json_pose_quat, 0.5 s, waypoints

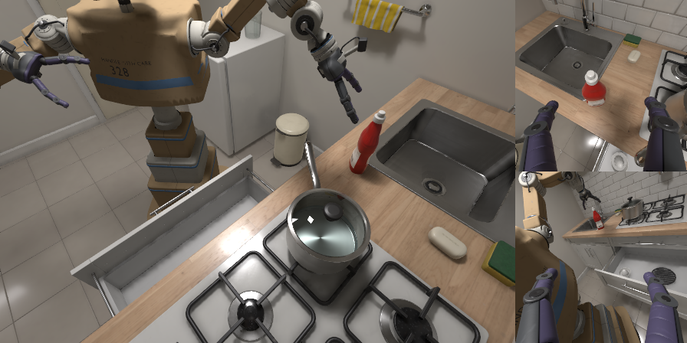R 280 -100 682, 4 94 -35, 90 -19 -40, 126, tips 0 -74 146, 0 74 147. L 348 694 689, 21 65 -73, 96 -28 2, 126, tips 0 75 146, 0 -74 147. Camera 913 454 1065, -64 -2 -77, -4 100 1
{"right": {"position": [0.280, -0.100, 0.682], "rotation": [0.475, -0.704, -0.425, -0.313], "gripper": 0.126, "thumb": [0.000, -0.074, 0.146], "index": [0.000, 0.074, 0.147]}, "left": {"position": [0.348, 0.694, 0.689], "rotation": [0.210, -0.743, -0.561, -0.299], "gripper": 0.126, "thumb": [0.000, 0.075, 0.146], "index": [0.000, -0.074, 0.147]}}

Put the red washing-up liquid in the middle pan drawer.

{"right": {"position": [0.280, -0.100, 0.683]}, "left": {"position": [0.344, 0.693, 0.685], "rotation": [0.218, -0.744, -0.564, -0.285], "thumb": [0.000, 0.073, 0.146], "index": [0.000, -0.072, 0.147]}}
